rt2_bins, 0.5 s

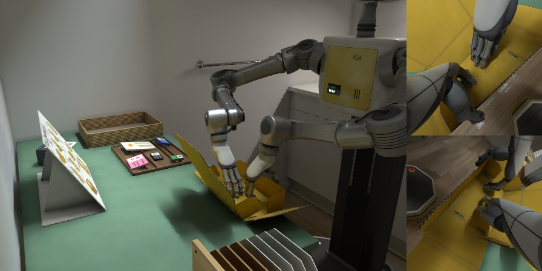R 574 -136 823, 1 -29 -96, 3 96 -29, 39, tips 30 105 101, 29 155 104, 5 166 110, -19 157 105. L 518 41 839, -41 10 -91, -88 21 42, 69, tips 11 -7 133, 25 -91 135, 6 -91 135, -12 -92 131. Base. Camera 1198 840 1396, -46 -83 -33, -88 48 0

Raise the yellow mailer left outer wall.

0 128 128 128 128 128 128 195 128 128 128 128 128 128 128 128 128 128 128 128 128 128 120 132 148 129 135 128 117 128 127 136 128 128 131 128 128 133 128 128 128 128
